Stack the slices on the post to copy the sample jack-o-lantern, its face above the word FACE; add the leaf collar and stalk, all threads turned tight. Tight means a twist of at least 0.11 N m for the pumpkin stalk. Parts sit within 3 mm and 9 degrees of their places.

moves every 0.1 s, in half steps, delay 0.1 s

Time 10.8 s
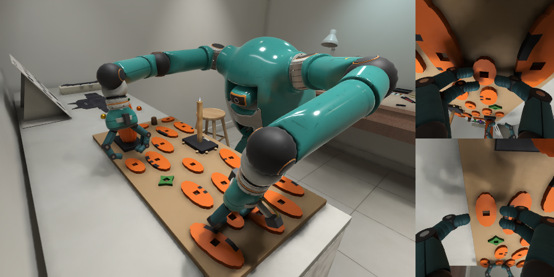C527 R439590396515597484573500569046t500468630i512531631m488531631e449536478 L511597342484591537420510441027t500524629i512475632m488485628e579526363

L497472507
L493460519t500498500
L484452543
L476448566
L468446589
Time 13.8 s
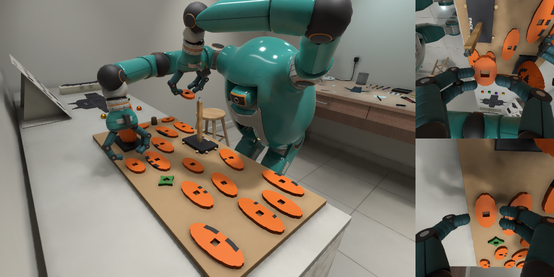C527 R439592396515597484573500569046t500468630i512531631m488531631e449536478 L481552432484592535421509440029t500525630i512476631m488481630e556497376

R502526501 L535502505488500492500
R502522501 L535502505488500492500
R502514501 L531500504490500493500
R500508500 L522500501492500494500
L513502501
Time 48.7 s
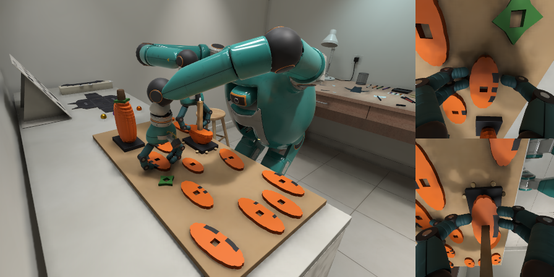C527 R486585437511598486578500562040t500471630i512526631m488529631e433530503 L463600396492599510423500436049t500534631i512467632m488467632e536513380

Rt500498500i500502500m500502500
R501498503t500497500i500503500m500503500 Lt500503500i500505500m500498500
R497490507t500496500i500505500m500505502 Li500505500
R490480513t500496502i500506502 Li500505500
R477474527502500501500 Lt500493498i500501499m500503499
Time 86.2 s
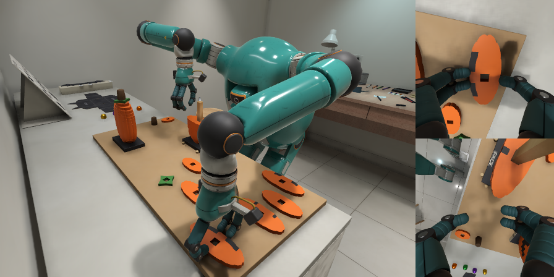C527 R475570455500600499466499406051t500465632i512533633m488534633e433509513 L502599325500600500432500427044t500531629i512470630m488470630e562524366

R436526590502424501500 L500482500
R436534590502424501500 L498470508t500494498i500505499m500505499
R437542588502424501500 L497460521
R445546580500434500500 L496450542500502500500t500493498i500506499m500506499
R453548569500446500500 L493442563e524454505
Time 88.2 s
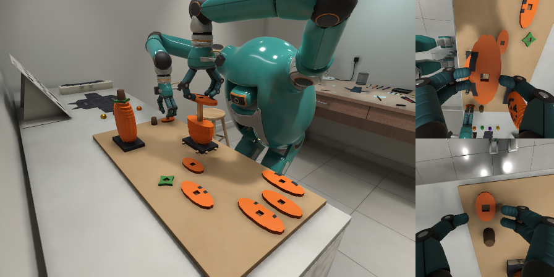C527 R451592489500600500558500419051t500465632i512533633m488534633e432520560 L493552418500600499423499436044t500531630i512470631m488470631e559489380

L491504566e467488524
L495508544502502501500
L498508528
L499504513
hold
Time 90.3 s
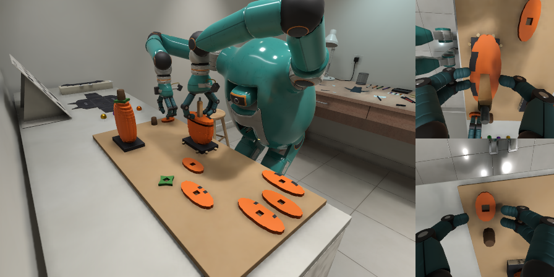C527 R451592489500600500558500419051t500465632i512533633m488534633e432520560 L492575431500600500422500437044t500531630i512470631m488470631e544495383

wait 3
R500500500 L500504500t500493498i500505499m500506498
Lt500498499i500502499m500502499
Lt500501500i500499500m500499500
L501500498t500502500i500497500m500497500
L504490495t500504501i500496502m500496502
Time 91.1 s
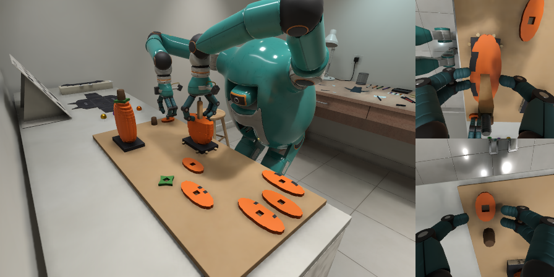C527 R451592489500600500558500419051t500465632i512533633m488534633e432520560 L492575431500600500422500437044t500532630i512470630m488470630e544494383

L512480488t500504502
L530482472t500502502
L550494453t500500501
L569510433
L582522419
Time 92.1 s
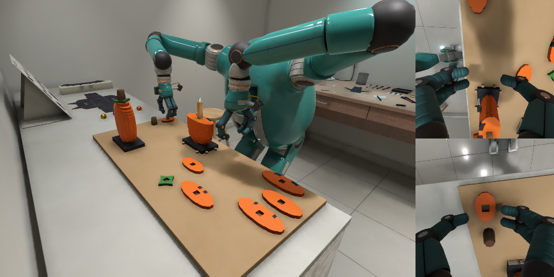C527 R451592489500600500558500419051t500465632i512533633m488534633e432520560 L522579402499600501422500437051t500535632i512467632m488467632e587502369

L582526423
L574522431
L564522437
L555524448
L543526458
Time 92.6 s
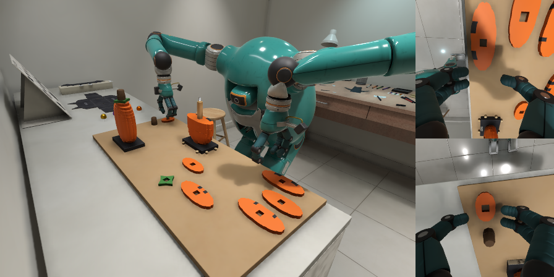C527 R451592489500600500558500419051t500465632i512533633m488534633e432520560 L544586381499600501422500437051t500535632i512467632m488467632e619513375

L531528470
L520530481498500499500
L510524489
L504518495
hold
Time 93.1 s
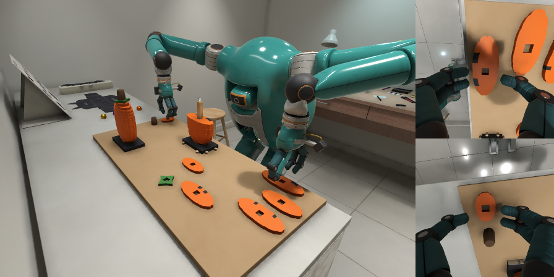C527 R451592489500600500558500419051t500465632i512533633m488534633e432520560 L550593375500600500422500437051t500535632i512467632m488467632e622515377

hold
hold
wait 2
L497508501
L497516501
L497520501
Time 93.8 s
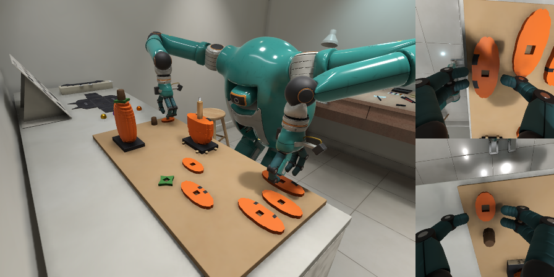C527 R451592489500600500558500419051t500465632i512533633m488534633e432520560 L550595375500600500422500437051t500535632i512467632m488467632e622515376

L497518501
L497514501
L498510499500498500500
hold
hold
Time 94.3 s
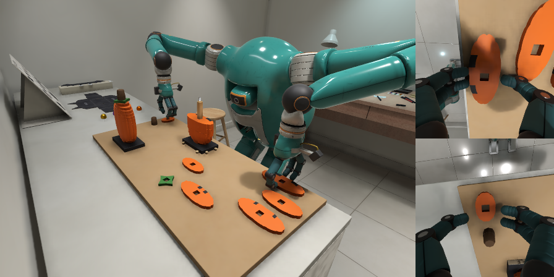C527 R451592489500600500558500419051t500465632i512533633m488534633e432520560 L550599375500600500423500436051t500535632i512467632m488467632e620515375

hold
Lt500495497i500505498m500505498
hold
Lt500495498
Lt500501501i500499500m500499500
Lt500499501i500501500m500501500
hold
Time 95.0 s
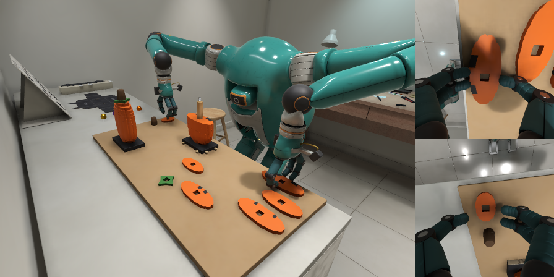C527 R451592489500600500558500419051t500465632i512533633m488534633e432520560 L550599375500600500423500436046t500532630i512469631m488469631e620515375

Lt500497498i500502499m500502499
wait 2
L502500501t500496499i500504499m500504499
L502496501
L500492500
L500488500
L500484500
L497478501t500494498i500505499m500504499
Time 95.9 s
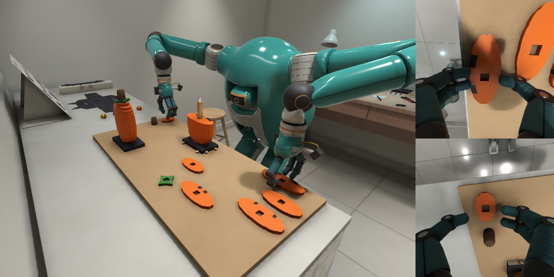C527 R451592489500600500558500419051t500465632i512533633m488534633e432520560 L550597375500600500423500436044t500531630i512470630m488470630e621515376

L493468506
L483454517
L470442528t500493498i500506499m500506499
L454434543
L441430556t500491497i500507498m500507498e441470479
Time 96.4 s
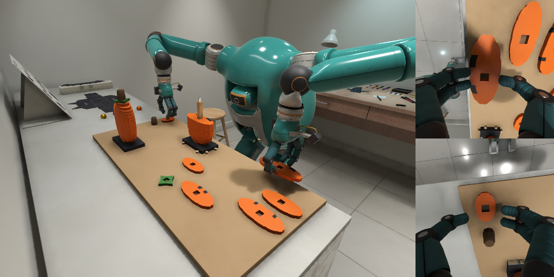C527 R451592489500600500558500419051t500465632i512533633m488534633e432520560 L546587379499600500423499436044t500531630i512470631m488470631e619513375

L432428566e422458479
L425428571e408450484
L424434573e403448490
L424436573e401446500
L423438575e398446510
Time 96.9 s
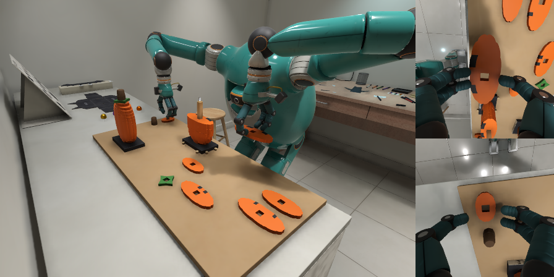C527 R451592489500600500558500419051t500465632i512533633m488534633e432520560 L526566398500600499423500436043t500531630i512470631m488470631e592499371

L421440576e397450518
L420442578e399450528
L421446576502502501500e404452537
L425458571
L432474566
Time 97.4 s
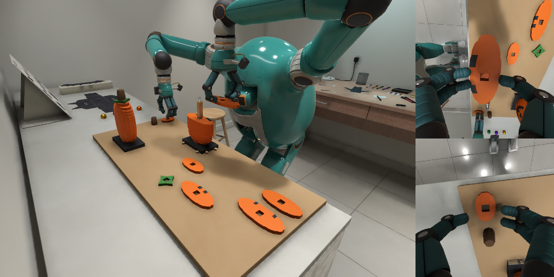C527 R451592489500600500558500419051t500465632i512533633m488534633e432520560 L505551418500600500423500437043t500531630i512470631m488470631e565486380

L443496555
L456516543
L469524530
L480520519
L489512510
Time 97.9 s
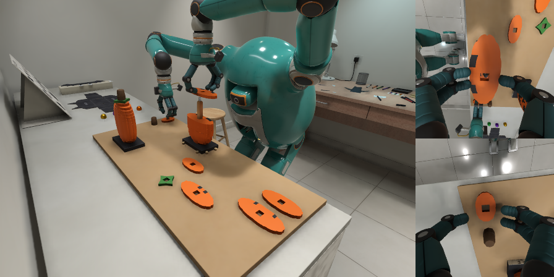C527 R451592489500600500558500419051t500465632i512533633m488534633e432520560 L493552431500600500422500437043t500531630i512470631m488470631e551485386

hold
hold
hold
L500506500
L499512502
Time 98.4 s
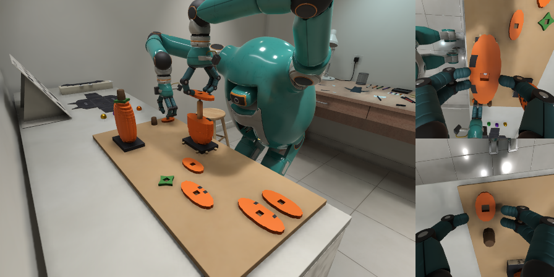C527 R451592489500600500558500419051t500465632i512533633m488534633e432520560 L492554431500600500422500437043t500531630i512470631m488470631e550486386

L499518502
L500520500
L501520498500498500500e497500501
L499518497
L498522499
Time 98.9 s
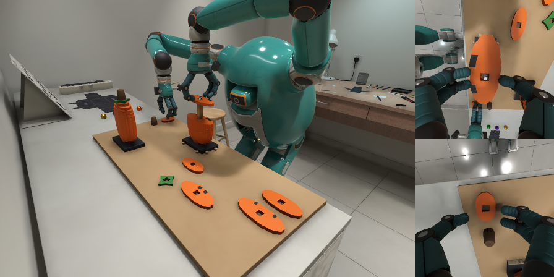C527 R451592489500600500558500419051t500465632i512533633m488534633e432520560 L491559432500600500423500436043t500531630i512470631m488470631e549486386

L500530500
L500536500
L500542500
L500544500
L500538500
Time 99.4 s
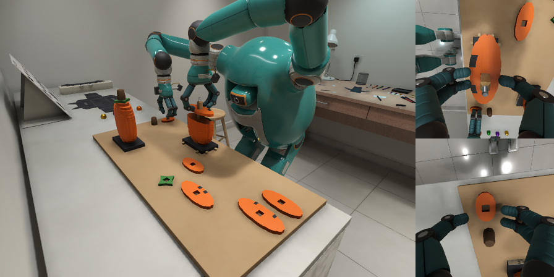C527 R451592489500600500558500419051t500465632i512533633m488534633e432520560 L492568432500600500423500436043t500531630i512470631m488470631e547490385

L500528500
L500518500
L500510500
hold
hold
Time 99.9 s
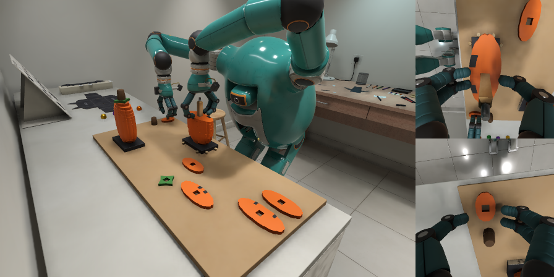C527 R451592489500600500558500419051t500465632i512533633m488534633e432520560 L492573432500600500423500436043t500531630i512471631m488471631e545492384

Lt500495498i500504499m500503499
L500504500t500499500i500500501m500500501
Lt500502500i500498500m500498500
L500500500t500503500i500497501m500497501
L501490494t500504501i500496502m500496502
L504478486t500503502
L513474466
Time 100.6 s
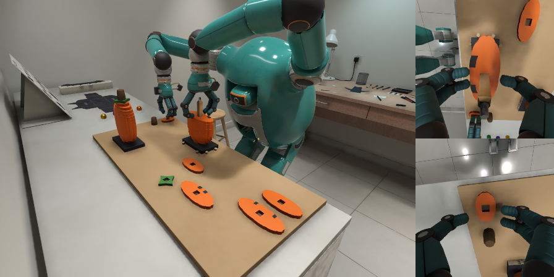C527 R451592489500600500558500419051t500465632i512533633m488534633e432520560 L492572431500600500423500436049t500534631i512468632m488468632e545492384

L524476443
L534486417t500499500e572504467
L543498399
L544506390
L547514385
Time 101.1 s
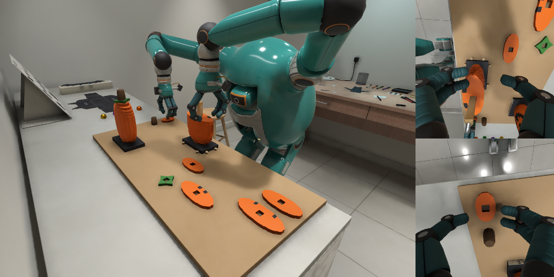C527 R451592489500600500558500419051t500465632i512533633m488534633e432520560 L501568408500600501423500436050t500534632i512467633m488467633e566495374

L546522382
L547526385e575528482
L545530389e567524489
L543532392e557526491
L541536398e545528492
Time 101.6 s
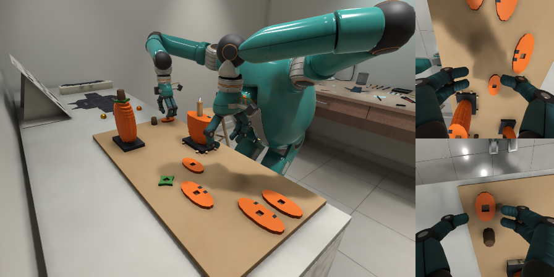C527 R451592489500600500558500419051t500465632i512533633m488534633e432520560 L513576377500600501423501436050t500534632i512467633m488467633e586504369

L537536407e537522495
L533540420
L527538431
L522538442
L518536456
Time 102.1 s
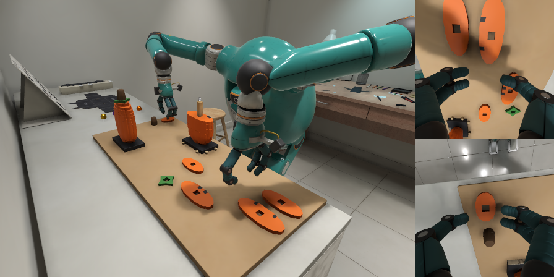C527 R451592489500600500558500419051t500465632i512533633m488534633e432520560 L521586356500600501423501436050t500534632i512467633m488467633e593509367

L512534468
L507532479
L502526490
L502516496
L500508500
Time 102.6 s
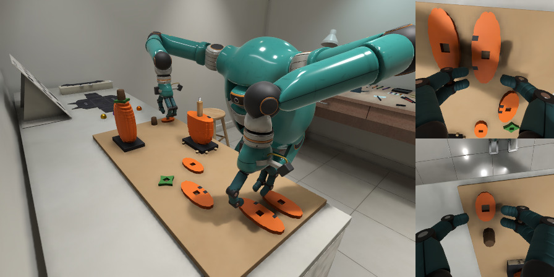C527 R451592489500600500558500419051t500465632i512533633m488534633e432520560 L523593351500600500423500436050t500534632i512467633m488467633e592512367

L500502500
hold
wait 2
L499514502498502499500
L499526502
L502528501500502500500
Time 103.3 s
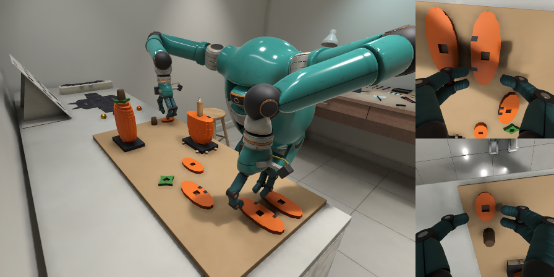C527 R451592489500600500558500419051t500465632i512533633m488534633e432520560 L523595351500600500423500437050t500534632i512467633m488467633e592512366

L500522500
L500512500
hold
hold
Lt500496498i500504498m500504498
Lt500495498i500505498m500505498
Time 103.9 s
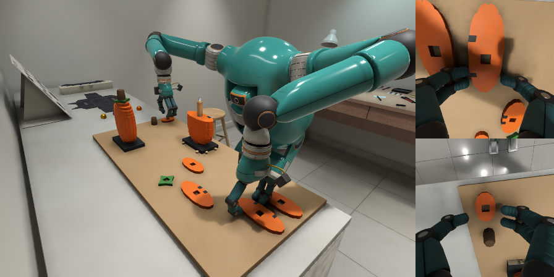C527 R451592489500600500558500419051t500465632i512533633m488534633e432520560 L523599351500600500422500437049t500534631i512467632m488467632e591514366

hold
Li500503499m500504499
Li500501500m500505500
Lt500499500m500505500
Lm500505500
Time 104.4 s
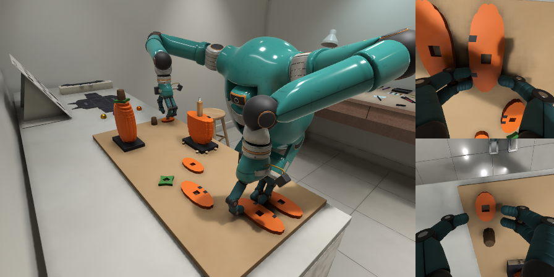C527 R451592489500600500558500419051t500465632i512533633m488534633e432520560 L523599351500600500422500437040t500530630i512471631m488474631e591514366

Lm500505500
Lm500501500
Lt500496498i500503499m500502499
Lt500495498i500504499m500503499
Lt500494498m500504498
Li500505499m500505498
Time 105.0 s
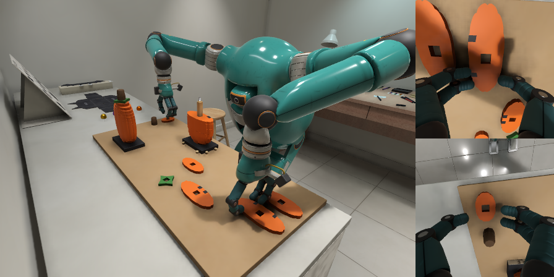C527 R451592489500600500558500419051t500465632i512533633m488534633e432520560 L523599351500600500422500437039t500530630i512471631m488476631e591514366

L500498500t500493498
L500496500t500493497i500505498m500506497
L500494500t500492497i500506498
L500492500
L500486500
L501482503
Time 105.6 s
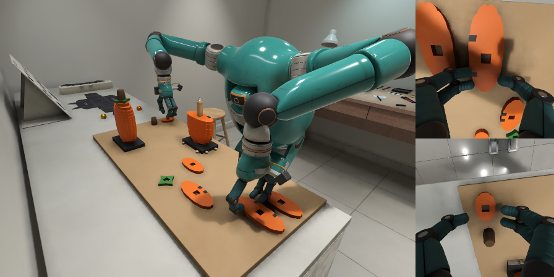C527 R451592489500600500558500419051t500465632i512533633m488534633e432520560 L523597351500600500422500437038t500529630i512472631m488476631e592513366

L498470508e502482505
L492458516e504480506
L482446538
L474438561t500491496m500507497
L464430583
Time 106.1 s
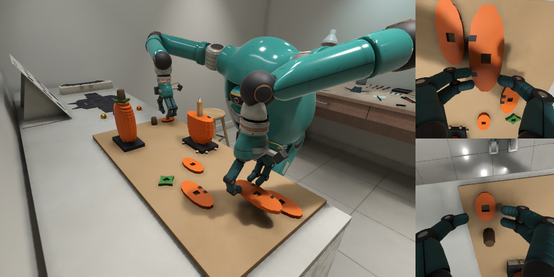C527 R451592489500600500558500419051t500465632i512533633m488534633e432520560 L520585359500600500422500437038t500529630i512472631m488476631e592508368

L458428595
L455430602e460462510
L452434608e448458513
L451438610e440458516
L451440612e433458520
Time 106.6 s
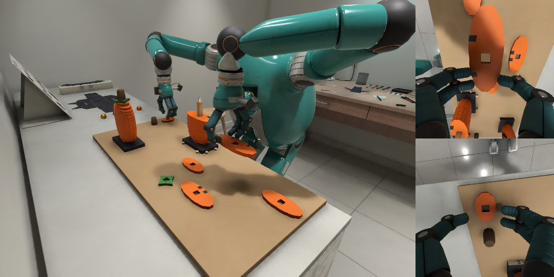C527 R451592489500600500558500419051t500465632i512533633m488534633e432520560 L508566387500600499422499437038t500529630i512472631m488476631e580499371

L452442612e430456527
L452442614e427456534
L452444614502498501500e423456542
L452450612e423458548
L453460606e425462551
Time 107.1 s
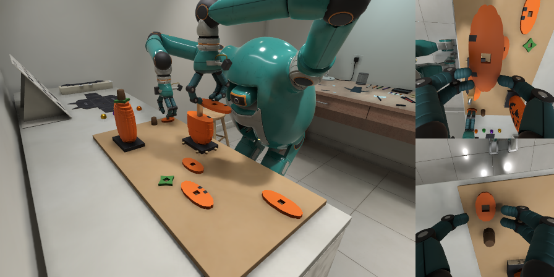C527 R451592489500600500558500419051t500465632i512533633m488534633e432520560 L495551417500600499423499437038t500529630i512472631m488476631e560486381

L457476597e433472550
L467502577e444486540
L476524557
L483526536
L489518524
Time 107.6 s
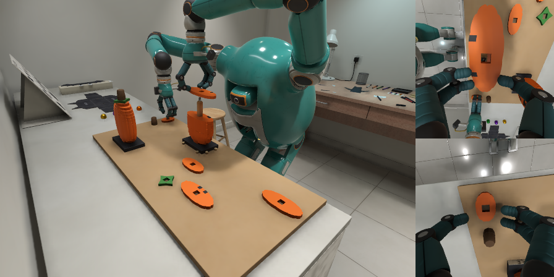C527 R451592489500600500558500419051t500465632i512533633m488534633e432520560 L487552436500600499423500437038t500529630i512472631m488476631e545483391

L495508511
hold
hold
L500500500499502497500
L501502503497504497500
L501508503
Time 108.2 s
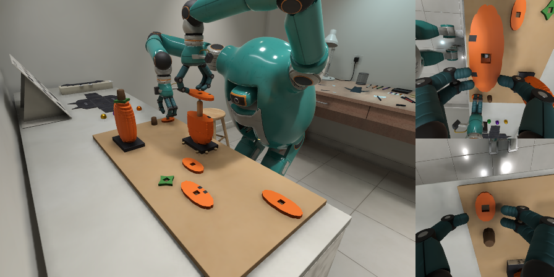C527 R451592489500600500558500419051t500465632i512533633m488534633e432520560 L486553438501600499422500437038t500529630i512472631m488476631e543483392

L500514500498502499500
L501520498
L500520500
L500520500
L500520500
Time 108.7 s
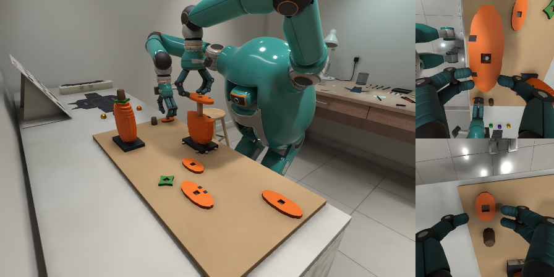C527 R451592489500600500558500419051t500465632i512533633m488534633e432520560 L487558438502600498421500438038t500529630i512472631m488476631e542485392

L500526500
L500534500
L500542500
L500546500
L498538499
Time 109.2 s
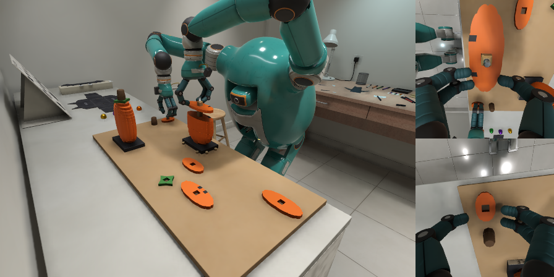C527 R451592489500600500558500419051t500465632i512533633m488534633e432520560 L487567438502600498421500439038t500529630i512472631m488476631e539489391

L500526500e493504501
L500512500
hold
L500502500
hold
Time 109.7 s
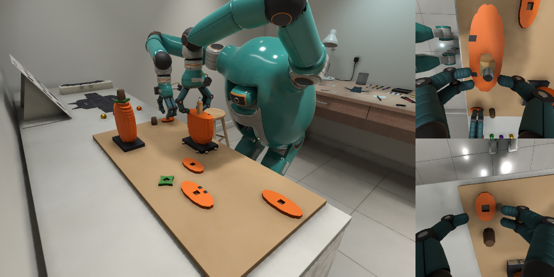C527 R451592489500600500558500419051t500465632i512533633m488534633e432520560 L487571438502600498421500438039t500530630i512472630m488476631e538489391

Lt500493497i500504499m500506498
Lt500498499i500501500m500502499
L500504500t500501500i500499500m500499500
L500502500t500502500i500498500m500498500
L500498500t500504500i500496501m500496500
L502488496t500505501i500495503m500495500
L507476490t500504502m500492502
L516466474i500498501
L530460454
L543462432
